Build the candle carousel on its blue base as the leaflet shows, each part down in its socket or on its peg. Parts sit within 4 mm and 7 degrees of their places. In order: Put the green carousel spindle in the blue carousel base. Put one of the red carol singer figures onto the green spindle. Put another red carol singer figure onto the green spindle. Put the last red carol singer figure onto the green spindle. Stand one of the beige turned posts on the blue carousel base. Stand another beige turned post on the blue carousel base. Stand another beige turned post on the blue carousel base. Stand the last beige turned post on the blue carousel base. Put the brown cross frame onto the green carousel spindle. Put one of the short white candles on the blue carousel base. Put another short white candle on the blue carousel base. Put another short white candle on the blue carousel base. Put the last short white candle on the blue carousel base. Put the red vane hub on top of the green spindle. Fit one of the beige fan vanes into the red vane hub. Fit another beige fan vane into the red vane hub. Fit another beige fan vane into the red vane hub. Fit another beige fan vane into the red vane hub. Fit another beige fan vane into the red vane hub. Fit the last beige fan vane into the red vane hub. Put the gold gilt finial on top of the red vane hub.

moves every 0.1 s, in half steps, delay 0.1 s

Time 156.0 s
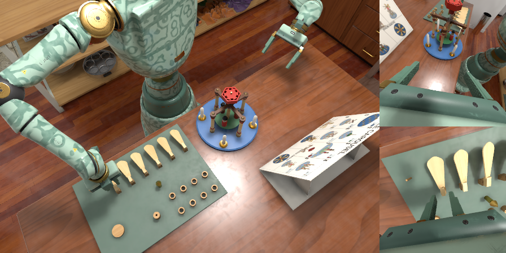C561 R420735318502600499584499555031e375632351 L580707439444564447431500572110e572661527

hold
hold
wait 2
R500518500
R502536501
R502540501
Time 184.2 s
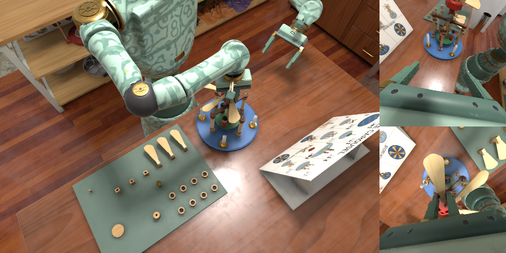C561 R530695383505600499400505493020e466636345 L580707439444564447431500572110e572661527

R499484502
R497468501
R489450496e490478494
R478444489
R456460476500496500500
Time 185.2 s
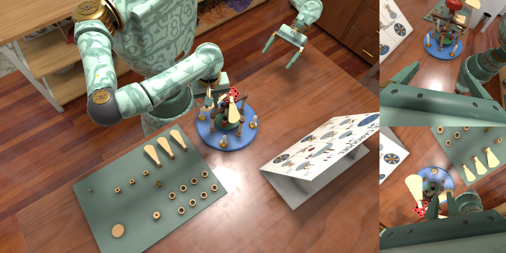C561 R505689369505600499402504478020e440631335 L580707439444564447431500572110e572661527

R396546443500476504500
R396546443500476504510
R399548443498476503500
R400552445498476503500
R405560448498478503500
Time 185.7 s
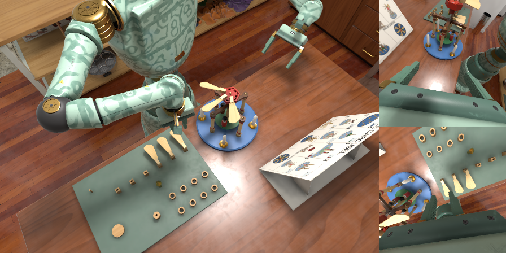C561 R481700356503600499409502459030e414633334 L580707439444564447431500572110e572661527

R412572452498478503500
R427584459498482503500
R439594466499488502500
R458590477
R475580487
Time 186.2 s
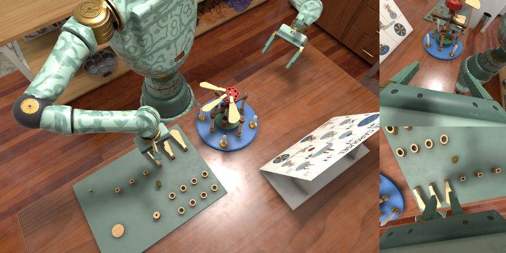C561 R461723344501600499417501445030e395638339 L580707439444564447431500572110e572661527

R489560496498500499500
R497538498
R500518500
R500506500
hold
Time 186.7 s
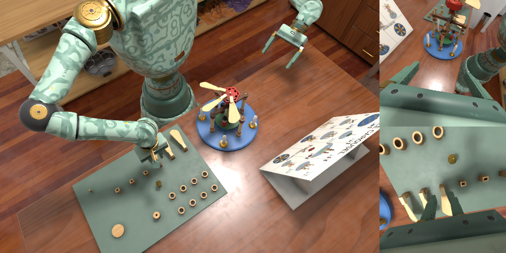C561 R459735343502600499417501445030e396642339 L580707439444564447431500572110e572661527

hold
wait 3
R499516502
R499534502
R499540502
R499534502
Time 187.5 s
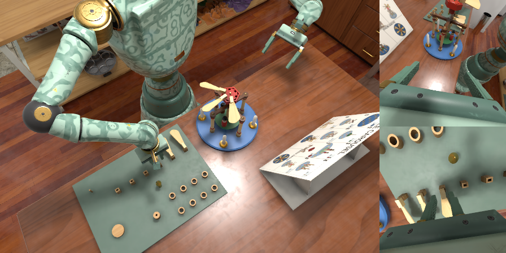C561 R459739343502600498416501445030e397644339 L580707439444564447431500572110e572661527

R499520502
hold
hold
R500498500500500500470
hold
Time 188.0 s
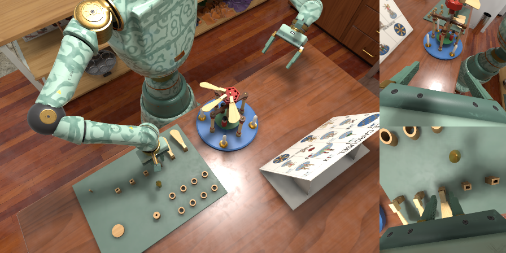C561 R459743344502600499416501445028e399646339 L580707439444564447431500572110e572661527

hold
hold
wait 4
R500494500
R500486500
R500472500
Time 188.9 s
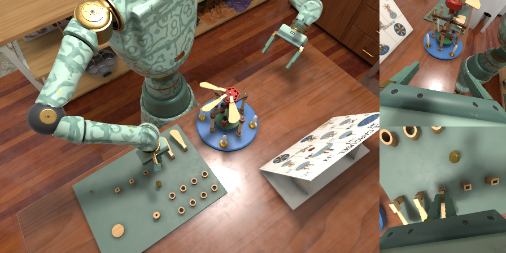C561 R459743343501600499416501445011e399645339 L580707439444564447431500572110e572661527

R500458500
R500438500
R503416502
R513394505
R522380511499506502500
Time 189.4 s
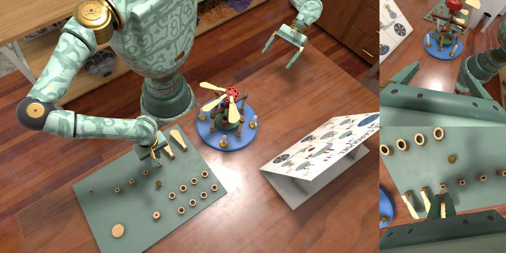C561 R459726344502600498417501445011e393639340 L580707439444564447431500572110e572661527

R532380517501526503500
R542390523502550501500
R551404528503570502500
R557420534503582502500e563482477
R564436538503586502500e579486477
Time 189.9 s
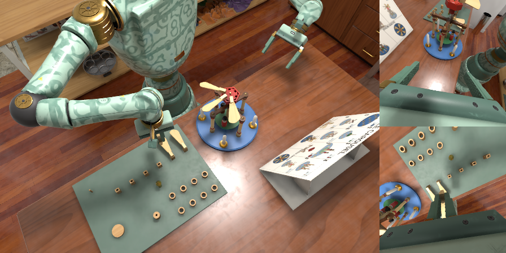C561 R470697349500600498401500483011e401633337 L580707439444564447431500572110e572661527

R572446540502588501500e585490478
R578458544502588501500
R581468548503588499500
R583480549504588498500
R584486550504588498500
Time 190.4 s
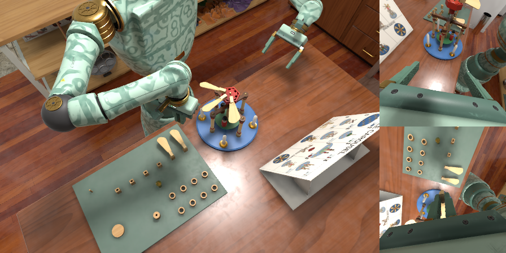C561 R488686359498600501416498554011e421632333 L580707439444564447431500572110e572661527

R585490548503588499500
R587492549503588499500
R587494549502588497500
R585494548500588496500
R585494548500586496500
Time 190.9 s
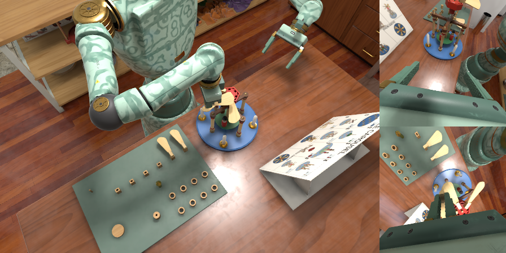C561 R513683374501600504490496599011e452638338 L580707439444564447431500572110e572661527

R588496548502580497500
R585508545500560496500
R572520540499536497500
R546528525499518497500
R520532509e514528515
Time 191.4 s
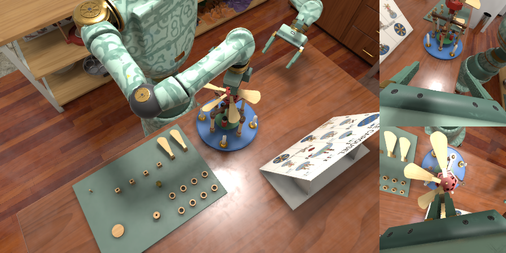C561 R535685386504600503544495590011e471642349 L580707439444564447431500572110e572661527

R504522500
hold
hold
hold
hold
hold
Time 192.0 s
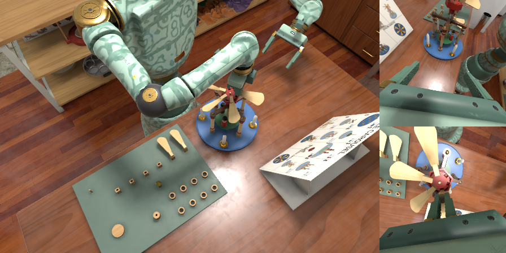C561 R536688386505600503545495589011e471645350 L580707439444564447431500572110e572661527

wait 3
R499502502
R499506502499498502500
R499508502
R500508500499500502500
R500510500
R499510502
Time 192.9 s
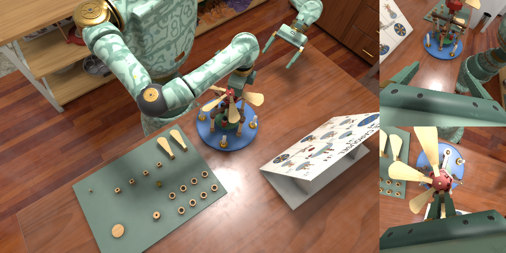C561 R536690386504600502544496590011e471646350 L580707439444564447431500572110e572661527

R499510502
R499510502
R499510502
R500510500
R500506500
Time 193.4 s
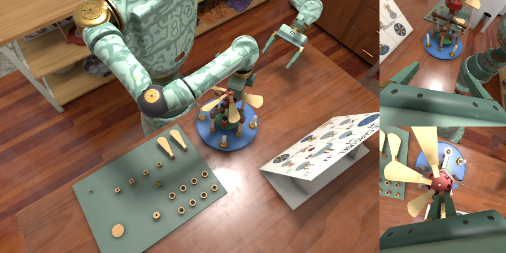C561 R536693387503600502544496590011e471647350 L580707439444564447431500572110e572661527

hold
hold
R500500500498500499510
R500500500498500499509
R499498502500500500500
